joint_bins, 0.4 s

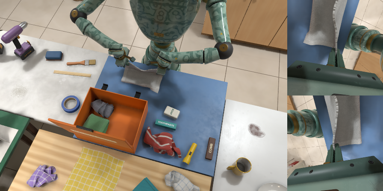R joints 58 45 -82 112 107 -96 5, 317 -154 101, -28 17 -95, 96 0 -28, 3. L joints 72 27 -99 105 108 -85 13, 320 54 103, -27 -15 -95, -96 0 27, 3. Torso joints 409. Base. Camera 1169 197 1368, -46 -14 -88, -25 97 -2

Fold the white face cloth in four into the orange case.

135 140 132 161 105 129 148 0 143 135 127 160 104 125 158 0 128 128 128 128
